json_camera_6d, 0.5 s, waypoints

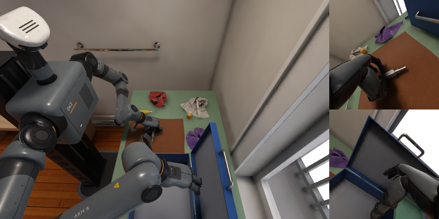R 46 239 539, 2 65 76, 100 2 -4, 96, tips 17 -13 122, 29 106 123, 6 107 125, -18 107 121. L -66 135 965, 3 65 76, -98 15 -9, 6, tips 17 -31 107, 25 -62 108, 6 -45 63, -13 -42 56. Base. Camera 825, -2 -65 -76
{"right": {"position": [0.046, 0.239, 0.539], "rotation": [0.045, -0.758, 0.651, 0.999, 0.021, -0.044], "gripper": 0.096, "thumb": [0.017, -0.013, 0.122], "index": [0.029, 0.106, 0.123], "middle": [0.006, 0.107, 0.125], "ring": [-0.018, 0.107, 0.121]}, "left": {"position": [-0.066, 0.135, 0.965], "rotation": [0.174, 0.748, -0.641, -0.984, 0.153, -0.089], "gripper": 0.006, "thumb": [0.017, -0.031, 0.107], "index": [0.025, -0.062, 0.108], "middle": [0.006, -0.045, 0.063], "ring": [-0.013, -0.042, 0.056]}, "base": [0.000, 0.000, 0.000]}

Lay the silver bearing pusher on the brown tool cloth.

{"right": {"position": [0.046, 0.239, 0.540], "rotation": [0.045, -0.757, 0.651, 0.999, 0.021, -0.044], "gripper": 0.096, "thumb": [0.017, -0.013, 0.122], "index": [0.029, 0.106, 0.124], "middle": [0.006, 0.107, 0.125], "ring": [-0.018, 0.107, 0.121]}, "left": {"position": [-0.066, 0.142, 0.973], "rotation": [0.183, 0.747, -0.640, -0.983, 0.159, -0.095], "gripper": 0.000, "thumb": [0.018, -0.037, 0.105], "index": [0.025, -0.057, 0.106], "middle": [0.006, -0.045, 0.063], "ring": [-0.013, -0.041, 0.057]}, "base": [0.000, 0.000, -0.001]}
